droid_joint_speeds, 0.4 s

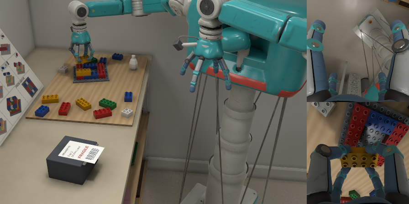R joints -37 63 41 96 -107 94 48, 162 -690 899, 0 1 -100, -35 94 1, 41, tips 0 -26 122, 26 0 122, 0 28 122, -28 0 122. L joints 98 26 -66 100 -80 96 5, 354 -7 1090, 0 0 -100, 0 -100 0, 126, tips 0 73 123, 73 0 123, 0 -73 123, -73 0 123. Torso joints 475. Base. Camera 1184 359 1541, -72 -47 -51, -56 83 4

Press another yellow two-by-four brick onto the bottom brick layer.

[0.00, -0.14, 0.01, -0.41, -0.11, -0.14, 0.28, 0.79, 0.000, 0.000, 0.000, 0.000, 0.000, 0.000, 0.000, 0.000, 0.000, 0.000, 0.000, 0.000, 0.00, 0.00, 0.00, 0.00, 0.00, 0.00, 0.00, 0.00, 0.000, 0.000, 0.000, 0.000, 0.000, 0.000, 0.000, 0.000, 0.000, 0.000, 0.000, 0.000, 0.000, 0.000, 0.000, 0.000]
